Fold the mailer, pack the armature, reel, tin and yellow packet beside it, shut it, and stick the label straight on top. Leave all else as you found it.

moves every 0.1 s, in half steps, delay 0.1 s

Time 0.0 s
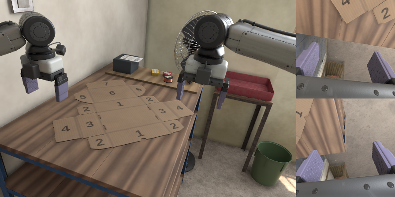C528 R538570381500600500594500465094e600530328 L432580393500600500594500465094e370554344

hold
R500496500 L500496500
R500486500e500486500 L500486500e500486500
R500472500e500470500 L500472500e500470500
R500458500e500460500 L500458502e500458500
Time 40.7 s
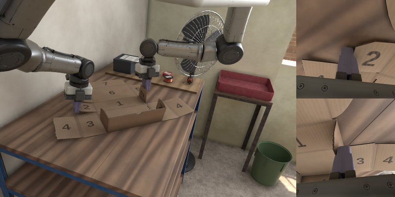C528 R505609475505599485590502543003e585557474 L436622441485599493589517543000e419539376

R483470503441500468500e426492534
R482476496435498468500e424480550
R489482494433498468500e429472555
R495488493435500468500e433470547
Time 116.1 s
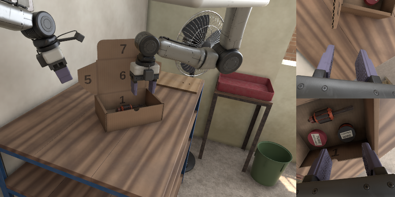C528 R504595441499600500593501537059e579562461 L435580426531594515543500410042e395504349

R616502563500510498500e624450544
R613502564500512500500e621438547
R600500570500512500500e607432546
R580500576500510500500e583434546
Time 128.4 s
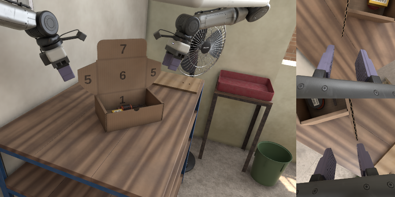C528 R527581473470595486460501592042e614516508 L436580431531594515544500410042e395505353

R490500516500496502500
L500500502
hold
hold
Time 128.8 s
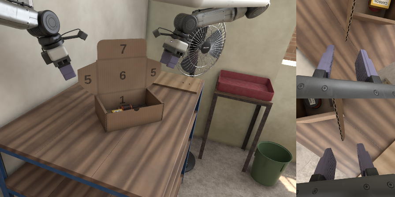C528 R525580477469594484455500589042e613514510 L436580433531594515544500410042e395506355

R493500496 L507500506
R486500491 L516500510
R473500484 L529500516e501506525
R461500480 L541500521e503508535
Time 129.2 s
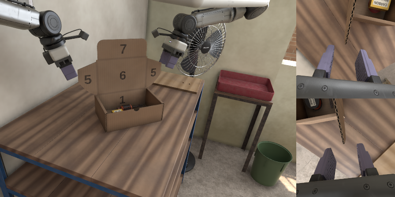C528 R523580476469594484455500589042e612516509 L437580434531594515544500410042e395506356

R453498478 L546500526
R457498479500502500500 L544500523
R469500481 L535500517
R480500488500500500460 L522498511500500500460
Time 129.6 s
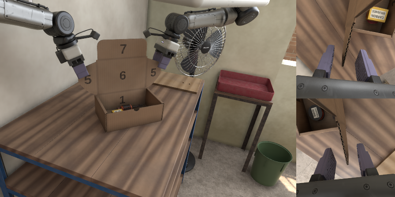C528 R514580472469594485456500590042e604523509 L447580438531594515544500410042e396509364

R489500494500500500460 L511500506500500500460
R496500499500500500460 L502500502500500500460
hold
R502500500500500500466 L498500500500500500466
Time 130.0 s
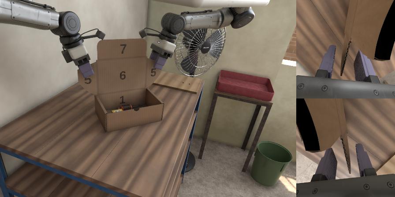C528 R512580470469594485456500590034e601526508 L450580440531594515544500410033e397510366

L500500500
R500500500
hold
R500500498500502500500 L500500500500498500500
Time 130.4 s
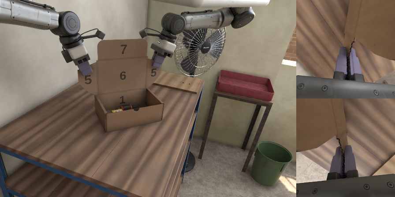C528 R512580470469594485456500590003e601526509 L449580440531594515544500410003e397510366

R501500494500516500500 L503500496500486500500
R502500490500532500500 L506500491500468500500
R504500480502552500500 L511500484502448500500
R505502475504568501500e507544458 L516502481504432501500
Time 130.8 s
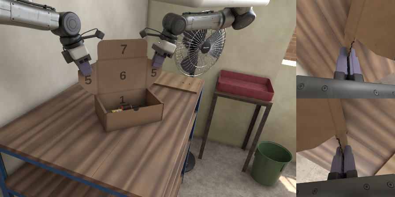C528 R512580469467594489467500594002e602527507 L450580439529594519554500416002e397511364

R502502470504578503500 L522502480504422501500
R498502471502582502500 L524502482504418499500
R494502470501584504500 L527502487504416499500
R491502474501584504500 L526504491504416499500
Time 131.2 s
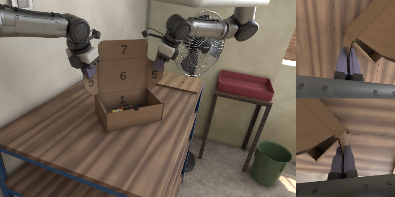C528 R513580463465593510521498598002e602539495 L454580435514593534590502457002e402520354

R487504475501580504500 L527504495506420499500
R486504479503576507500e464558415 L525504499506424499500e551562502
R486502481501568506500 L522504501507434497500
R487504485501556506500 L518504502505444497500
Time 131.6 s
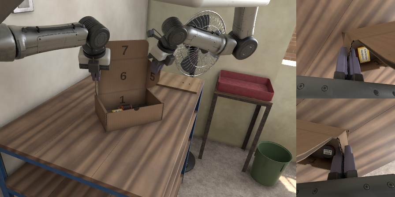C528 R511581458473591531573498568002e597553476 L460581434492591540599502515002e412533352

R490504488503542507500 L514504501506458499500
R496506489507528507500 L513506497510470502500
R503512484518516512500 L513512488521482508500
R509518475531508517500e517502477 L513520478532492515500
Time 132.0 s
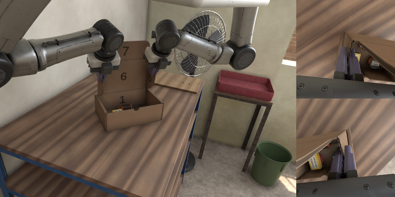C528 R508581455481589542591500541002e592559464 L463581434479589540588500547002e421542352

R515526468541504521500e521500478 L515528468541498521500
R515532466546502524500e521500476 L515534466546500524500e530508433
R517536469549498522500e515502477 L515538468548500524500e532508441
R515538475549496522500e507502477 L512540472546502526500e534510452
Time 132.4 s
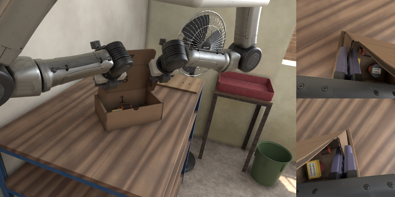C528 R511586450471569566593503538002e596559459 L466586428466570564587497549002e427544339

R512536480541496517500e500504482 L509538477540504525500e531510468
R509530486536498514500 L505532485532504521500
R504522491524498511500 L502524492523502515500
R501514494515500507500 L501516496514500509518
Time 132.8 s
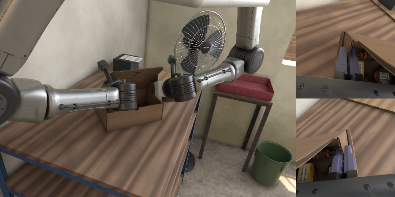C528 R513594445461540583591503541002e596560455 L468594423459540582589497546002e433546332

R500506498 L500508498507498504500
hold
hold
hold
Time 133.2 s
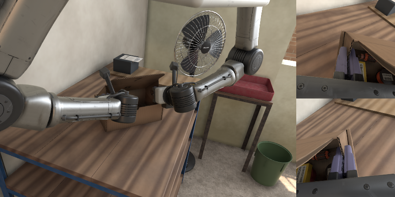C528 R514596444460533586591503542002e595561453 L468596423457533584589497546006e435547331

hold
hold
hold
L507494487
L514490472
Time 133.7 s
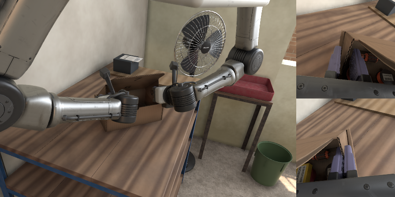C528 R514596445460533585591503542002e595561453 L468596423457533584589497546020e435547331

L516484452494504501500
L508480440485506501540
L491482435473512503540
L470486439458518504540e442436466
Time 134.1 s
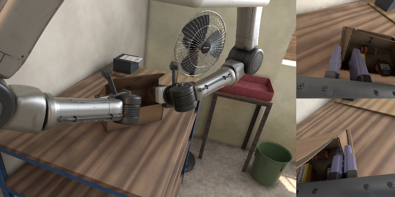C528 R514596445460533585591503542002e595561453 L471593414459537583590500544020e434544325

L443492448446522505540e425422478
L427498456436526505540e420414490
L426500473434532503540e421418506
L433498490437536497540
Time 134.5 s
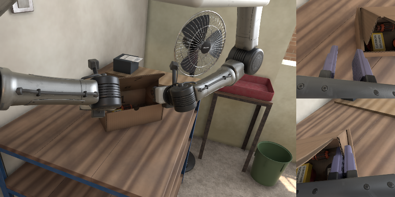C528 R514596444460533585591503542002e595560453 L460591402469566569595517526035e420528319

L447498511442538492540
L459498528446538487500
L469498543451540482500
L473496552453540478500
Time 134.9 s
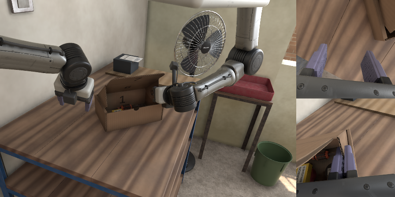C528 R514596444460533585591503542002e595561453 L448591403489591541598516491071e406515327

L474494556453540478500
L474494558452542476500
L471492559450544475500
L471490561450544475500
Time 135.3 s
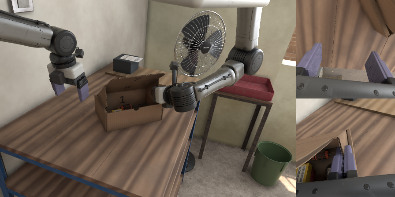C528 R514596444460533585591503542002e595561453 L442590415511599507591492460084e397510349

L473488562448546473500
L485490562452544474500
L505494564457542473500
L536502563466536475500
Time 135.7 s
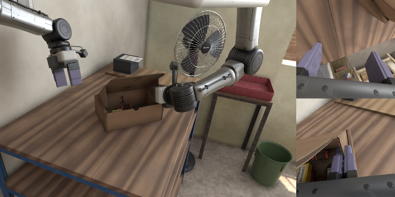C528 R514596444460533585591503542002e595561453 L437587428525590465570458442084e398509377

L563508562475530474500e561530613
L590516559482524476500e571536602
L606522559488520477500e579542592
L614526550490516480500e584544579
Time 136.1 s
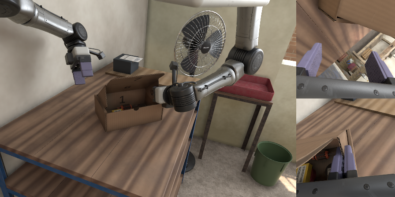C528 R514596444460533585591503542002e595560453 L449589442530575441545435439084e410515401

L610528539493512484500
R500500500500500502500 L600532523496508491500
L582534507499504496500
L554530495
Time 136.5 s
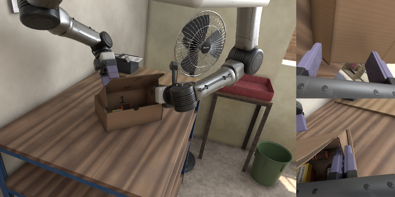C528 R514596444460533585591503542002e595561453 L472595451532568434530426440084e428524416

L533522488
L515514489
R500500500500500500517 L506510491
L501504496
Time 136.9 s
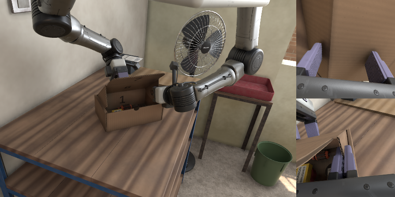C528 R514596444460533585591503542002e595561453 L481600449532567434530426439084e433529416

hold
hold
hold
hold
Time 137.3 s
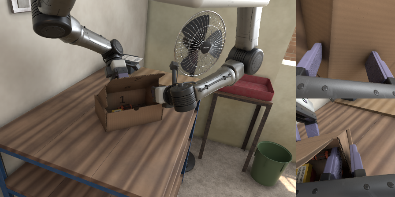C528 R514596445460533585591503542019e595561453 L481600448533567434530426439084e433529416

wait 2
R507494485
R515488466e516498471
R523476439496500497500e532496443
R526462422493498494481e543492419
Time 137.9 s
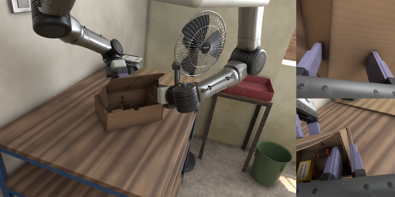C528 R516594440460533585591503542019e597560451 L481600448533567434530426439084e433529416

R519448410487498491500e534492413
R504438411482498488500e526488403
R472428429476498487500e499492406
R445426450473498484500e467502422
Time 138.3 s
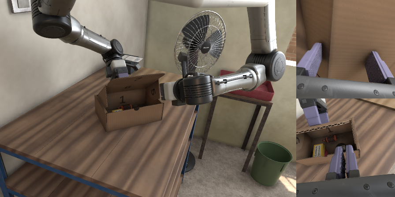C528 R518582421461546580590501543002e604559432 L481600448533567434530426440084e433529416

R426432473472498486500e447504420
R425440487476498489500e444498415
R442456494482500490500
R462472498489500494500
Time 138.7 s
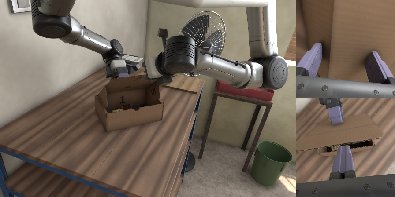C528 R503568416466564569590500544000e595558414 L481600448533567434530426440084e433529416

R482486500
hold
hold
hold
R496508507
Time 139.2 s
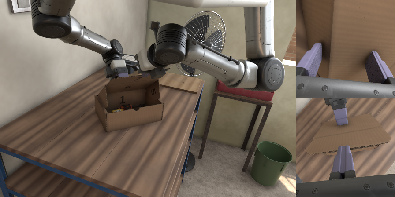C528 R500565416467567567590500544000e589559409 L481600448533567434530426440084e433529416

R492514517
R492514517
R493512513
R496512507
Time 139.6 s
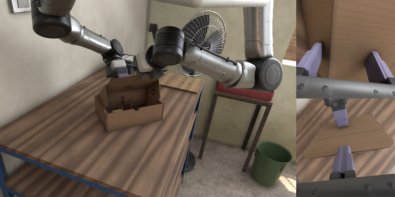C528 R499568418467567567590500544000e589559411 L481600448533567434530426440084e433529416

R500512502
R503514496
R503518496
R504526493
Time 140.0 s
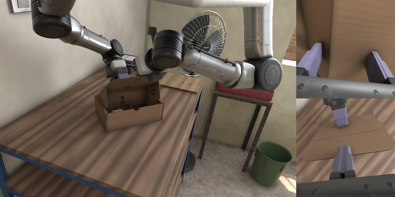C528 R498570419467567567590500544000e589559412 L481600448533567434530426439084e433529416

R506532489
R506542493
R502550498
R496556509e498506520
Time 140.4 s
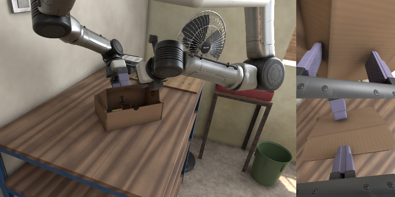C528 R500576416467567567590500544000e591559412 L481600449532568434530427439084e433529416

R492558517500500500500e494508527
R486558530
R485552532
R486540530
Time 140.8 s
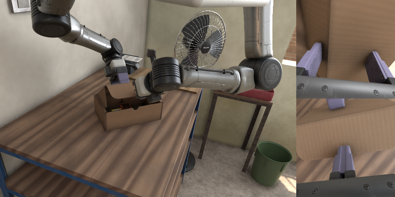C528 R499587418467567567590500544000e590560415 L480600449532569435530427439084e433528416

R488532528
R488522526
R489514524
R492512519 L503506495504500501500
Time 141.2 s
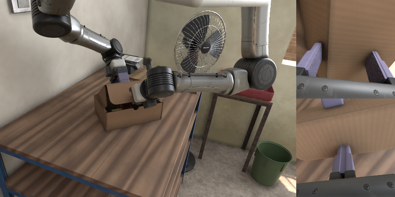C528 R496595423467567567590500544000e589561419 L481600449533568434530426439084e433528416

R496512507 L506508493507500504500
R502518498 L506512491513500507500
R504524493 L506512491515500507500
R504528491 L504512491515500507500
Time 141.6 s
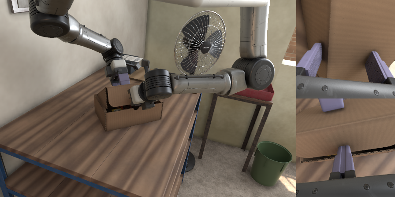C528 R495598424467567567590500544000e588561420 L481601449531572438532430436084e431528415

R504526491 L504514493513500505500
R506524493e497502505 L504514493511500504500e491496496
R506518491 L504512493509502506500
R511498478 L503512495509500504500
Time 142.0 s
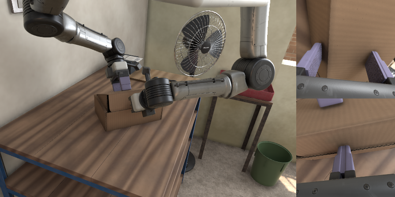C528 R496603423467567567590500544000e588562420 L481602448527579445535439429084e429527413

R518476463 L503514495507500504500
R521466455 L501516494509500504500
R520468461 L501518494509500504500
R511480476 L501518494507500504500
